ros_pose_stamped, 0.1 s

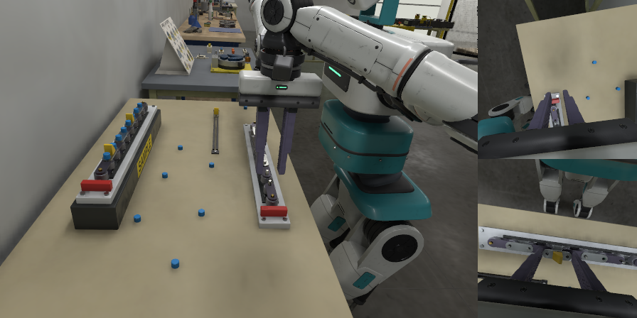R 321 -52 76, 0 0 -100, 0 100 0, 72. L 354 340 187, 0 0 -100, 100 0 0, 29. Base. Camera 454 874 479, -7 -88 -46, -100 5 5
right_pose: {position: {x: 0.3207, y: -0.0520, z: 0.0760}, orientation: {x: -0.002, y: -1.000, z: 0.001, w: 0.001}}
right_gripper: {position: 0.0717}
left_pose: {position: {x: 0.3543, y: 0.3401, z: 0.1869}, orientation: {x: -0.709, y: -0.706, z: -0.001, w: 0.002}}
left_gripper: {position: 0.0288}
base: {forward: 0.0000, left: 0.0000, turn_left: 0.000}

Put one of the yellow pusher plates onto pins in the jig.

right_pose: {position: {x: 0.3206, y: -0.0521, z: 0.0740}, orientation: {x: -0.002, y: -1.000, z: -0.002, w: 0.000}}
right_gripper: {position: 0.0593}
left_pose: {position: {x: 0.3541, y: 0.3403, z: 0.1868}, orientation: {x: -0.709, y: -0.706, z: -0.001, w: 0.002}}
base: {forward: 0.0000, left: -0.0001, turn_left: 0.000}
